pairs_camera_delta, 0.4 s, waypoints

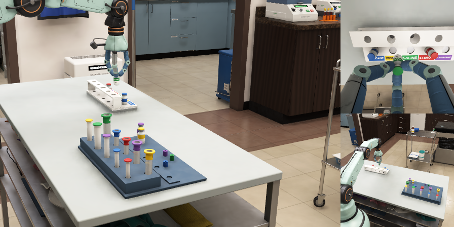R -207 -156 1819, -2 95 31, 4 -31 95, 12, tips 0 -13 146, 13 8 146, -12 7 146. Base. Camera 540, 2 -95 -31

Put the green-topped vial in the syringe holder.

position x=+0 y=+0 z=-1 grip=-12 thumb thumb_x=+0 thumb_y=+11 thumb_z=-6 index index_x=-15 index_y=-10 index_z=-9 middle middle_x=+16 middle_y=-7 middle_z=-9 | base forward=+2 left=+40 turn_left=+0.0
